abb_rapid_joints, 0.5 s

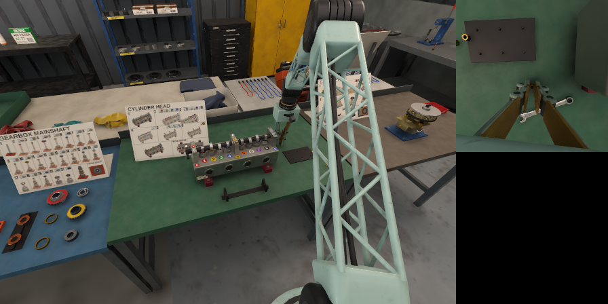R joints 24 60 79 0 41 -13, 881 -373 831, 0 0 -100, 17 98 0, 12. Torso joints 186. Base. Head -16 43. Camera 60 187 1621, 70 -20 -68, -27 -96 0
MoveAbsJ [23.6,60.4,78.9,-0.3,40.7,-13.4], vmax, fine, tool0;
g_MoveTo 11.6;
Set_torso [186.2];
Set_base [0.0,0.0,0.0];
Set_head [-16.0,43.1];

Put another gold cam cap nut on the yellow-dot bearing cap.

MoveAbsJ [22.5,53.0,81.1,-0.2,46.1,-44.9], vmax, fine, tool0;
g_MoveTo 0.1;
Set_base [0.0,0.1,0.0];
